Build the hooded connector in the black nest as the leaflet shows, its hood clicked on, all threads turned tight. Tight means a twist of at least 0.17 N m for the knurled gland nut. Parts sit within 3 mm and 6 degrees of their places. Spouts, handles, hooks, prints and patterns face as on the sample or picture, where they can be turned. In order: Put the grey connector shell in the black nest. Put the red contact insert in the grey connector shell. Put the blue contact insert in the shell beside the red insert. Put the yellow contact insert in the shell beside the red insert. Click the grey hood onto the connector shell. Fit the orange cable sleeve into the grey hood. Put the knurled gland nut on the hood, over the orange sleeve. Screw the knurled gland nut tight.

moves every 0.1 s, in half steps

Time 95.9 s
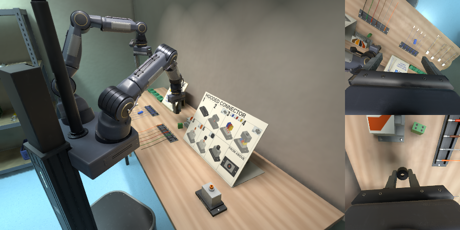C527 R503650555502600498416500446030e491543496 L453577567500600500419500558110e382506534

R507482372496500497500
R507488370
R507490370496500499500
R509490368496500499500
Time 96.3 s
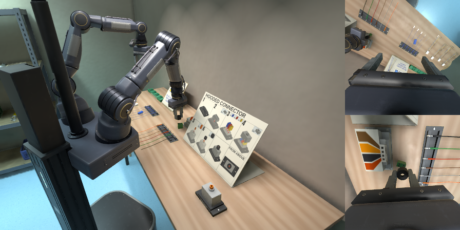C527 R504648528503600496416500446030e494529481 L453577567500600500419500558110e383506534

R510490366496500499500
R507488368496500499500
R509488372496500497500
R513490371496500497500
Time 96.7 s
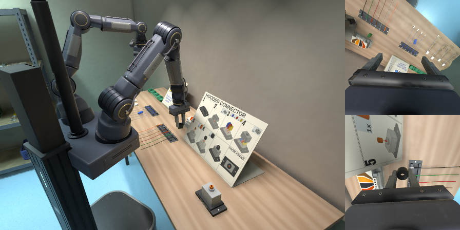C527 R507645500504600494416500446030e494519465 L453577567500600500419500558110e383506534

R515490371
R519490373496500499500
R521490370496500497500
R523490372
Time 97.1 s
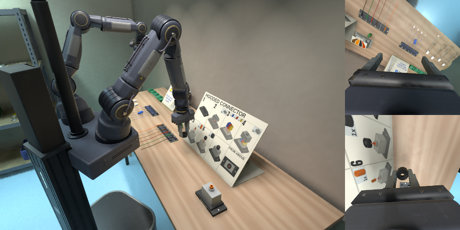C527 R511644472505600492416500446030e493513449 L453577567500600500419500558110e383506534

R523488374496500497500
R525488374
R529490375
R531490375496500497500
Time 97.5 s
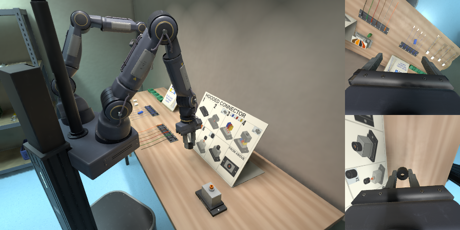C527 R517642444506599491416500446030e491510433 L453577567500600500419500558110e383506534

R532488377
R532488377
R533488373496500497500
R531490373
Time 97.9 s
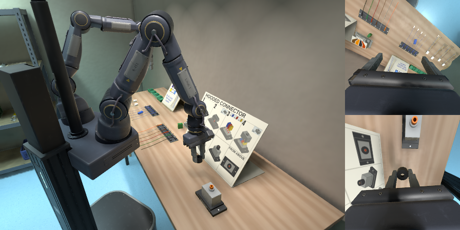C527 R524640417507599489416500446030e488510421 L453577567500600500419500558110e383506534

R530490379496498497500
R529492385
R522496412496500497500
R515500435
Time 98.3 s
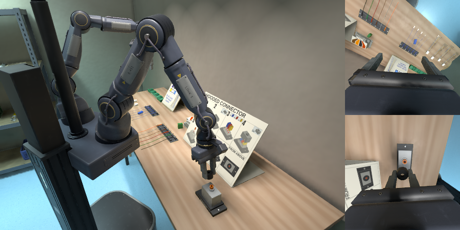C527 R530638394509599487416500446030e487512412 L453576567500600500419500558110e383506534

R506506467
R502512488
R498518500
R496518499
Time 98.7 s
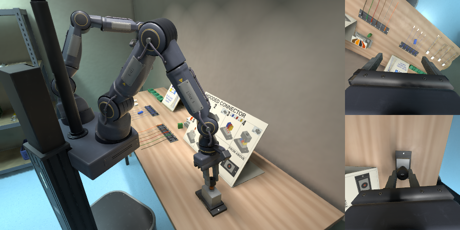C527 R532641390509599486416500446030e490515409 L453577567500600500419500558110e383506534

R496510499
hold
hold
R498500500
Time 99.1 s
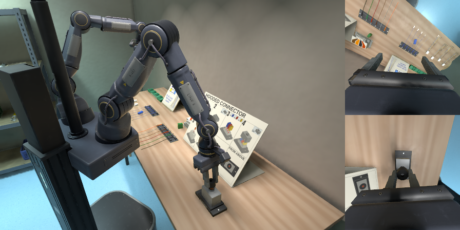C527 R531643390509599486416500446030e491516409 L453577567500600500419500558110e383506534

hold
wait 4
R496498501
hold
hold
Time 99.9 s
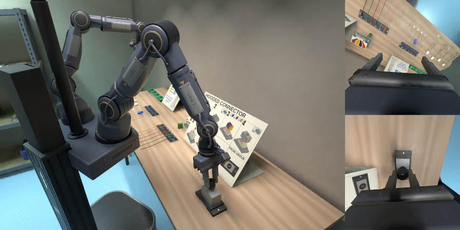C527 R531643390509599486416500446030e491516409 L453577567500600500419500558110e383506534

hold
R498500500
R498504498
R496508497
R496508499
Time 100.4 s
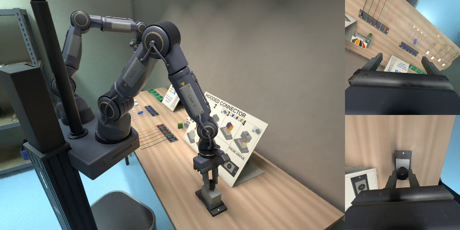C527 R531644390509599486416500446030e492517409 L453577567500600500419500558110e383506534

R498506500
R500504498
hold
R499500496504500503500
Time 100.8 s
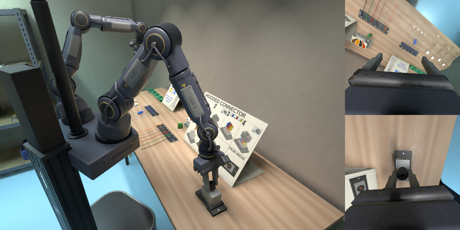C527 R531645389509599486416500446030e492518409 L453577567500600500419500558110e383506534

R499500496517500510500
R501502496524500515500
R500502498519500511500
R498502502509498505500
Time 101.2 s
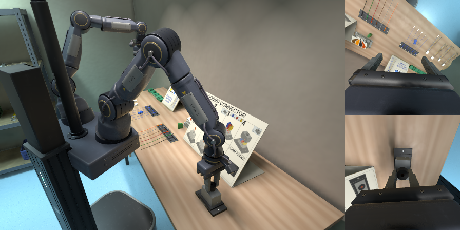C527 R532646389500600500416500446030e491521401 L453576567500600500419500558110e383506534

R498502502
R498506502
hold
R498498500
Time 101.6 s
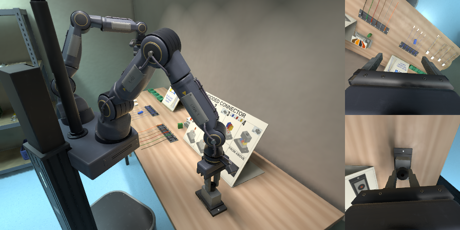C527 R532646389500600499416500445030e492521401 L453577567500600500419500558110e383507534

hold
hold
hold
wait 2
R496498499500526500500
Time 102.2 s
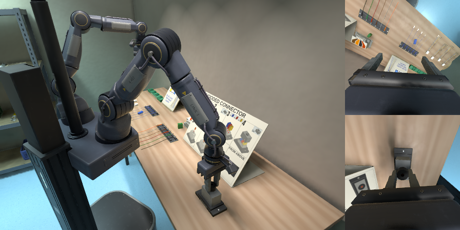C527 R532646389500600500416500445030e491521400 L453577567500600500419500558110e383507534

R496500499502554500500
R496500499502584502500
R498500500500602502500
R498500500500612500500
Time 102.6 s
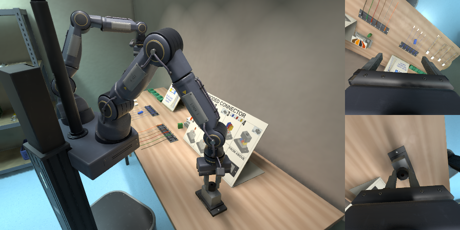C527 R532646389499600500400499498030e493521404 L453577567500600500419500558110e383506534

R498500500500616500500
R498500500500616500500
R498500500500616500500
R498500500500616498500
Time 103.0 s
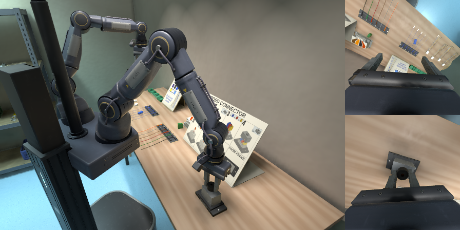C527 R531646389499600500433499574030e496521409 L453577567500600500419500558110e383506534

R500500500498616498500
R500498500498614500500
R500498498500614500500
R500498498500614498500
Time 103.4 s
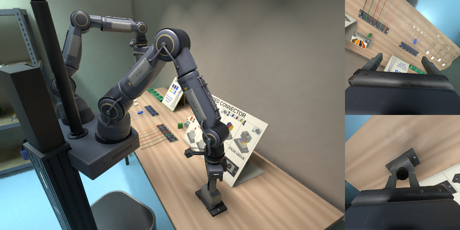C527 R531646389499600501512499599030e500521415 L453577567500600500419500558110e383506534

R498498498498614498500
R498498498498616500500
R500498498498612500500
R498498498498616500500
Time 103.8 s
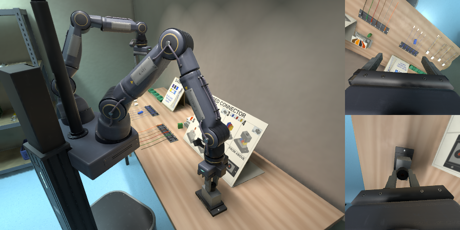C527 R532646389499600501583500556030e503523421 L453577567500600500419500558110e383506534

R498498498496614499500
R498498498496614499500
R499498496498614500500
R499498496498614500500
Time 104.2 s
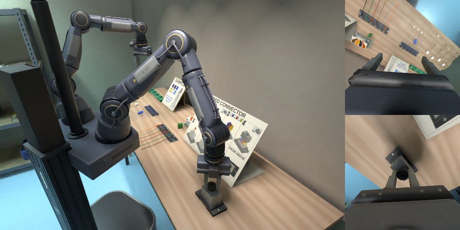C527 R532646389499600501596501473030e506525428 L453577567500600500419500558110e383506534

R499498496498612500500
R498498498498614500500
R498500498498614502500
R498500498498616502500
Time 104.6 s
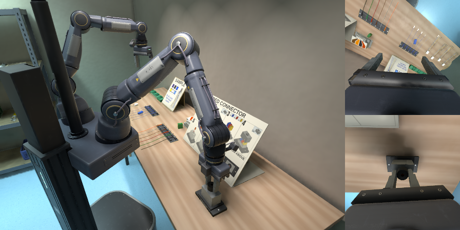C527 R532646389499600501544501410030e510529435 L453577567500600500419500558110e383506534

R498498498498610500500
R496500497498594500500
R496500497498570500500
R498498500498538500500
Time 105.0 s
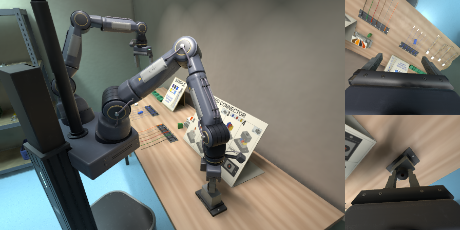C527 R532646389500600501478501402030e512533441 L453577567500600500419500558110e383506534

R498498500
R498498500500502500500
hold
R496498497500500500510
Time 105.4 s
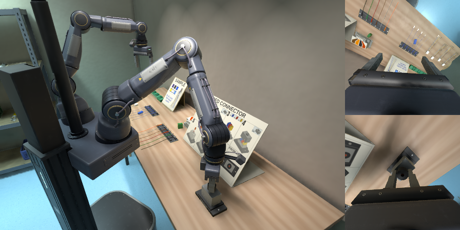C527 R532646389500600501472500404030e512533441 L453577567500600500419500558110e383506534

hold
hold
R498498500
hold
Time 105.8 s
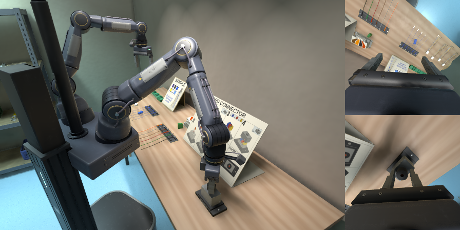C527 R532646389500600501472500404040e512533441 L453577567500600500419500558110e383506534

hold
R498500500500496500500
R496498499500474500500
R496498499500448500500
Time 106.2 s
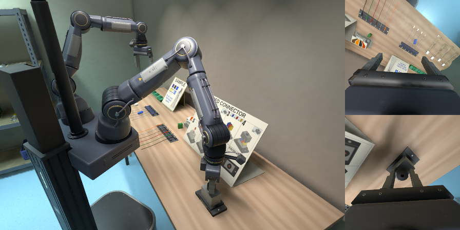C527 R532646389499600500480500402040e512533441 L453577567500600500419500558110e383506534

R496498499500420498500
R498498500500400498500
R498498500500392500500
R498498500500390500500
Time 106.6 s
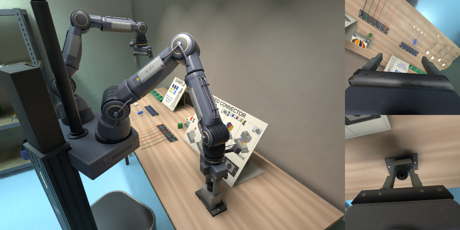C527 R532646389500600500546500411040e509528435 L453577567500600500419500558110e383506534

R498498500500388500500e487486474
R498498500500388500500
R496498499500388500500
R498498500500390500500
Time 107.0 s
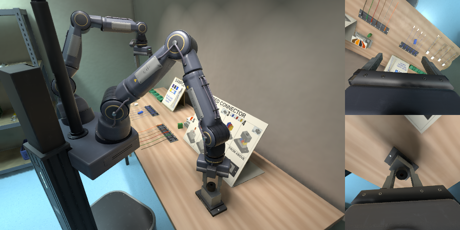C527 R532646389500600500597500475040e506525428 L453577567500600500419500558110e383507534

R498498500502390500500
R498498500502390500500
R496498499500388500500
R496498499500390500500
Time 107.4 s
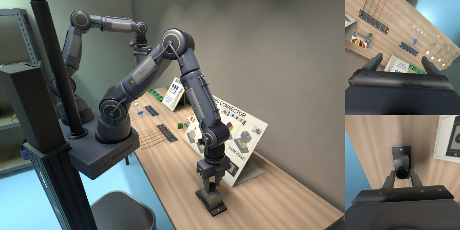C527 R532646389500600500584500554040e503523422 L453576567500600500419500558110e383507534

R498498500500388500500
R498498500500390498500
R498498500502388500500
R498498500502388500500
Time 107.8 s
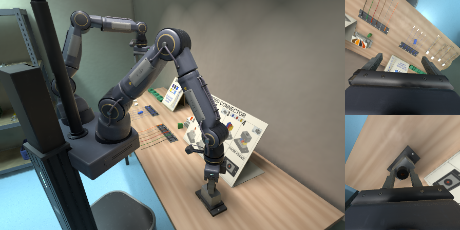C527 R532646389500600500517500598040e500521415 L453577567500600500419500558110e383507534

R498498500500388500500
R496498499500388500500
R496498499500390500500
R498498500500388498500
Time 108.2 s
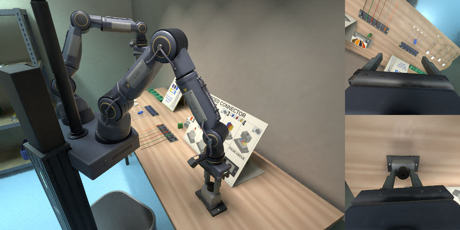C527 R532646389499600500439500579040e497521410 L453577567500600500419500558110e383507534

R498498500500390498500
R498498500500390500500
R498498500500388500500
R498498500500386500500
